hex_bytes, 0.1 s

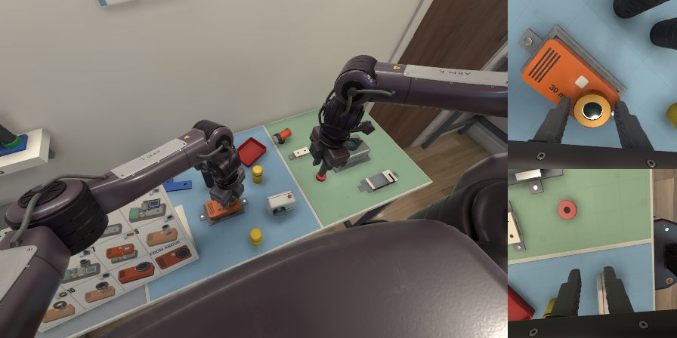R 190 552 360, 0 100 0, 31 0 -95, 25. L -73 663 310, 0 100 1, 51 0 86, 50. Base. Camera 718, 0 84 54, 100 0 0

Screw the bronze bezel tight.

800800800800800800C4C800800800800800800E9D800800800
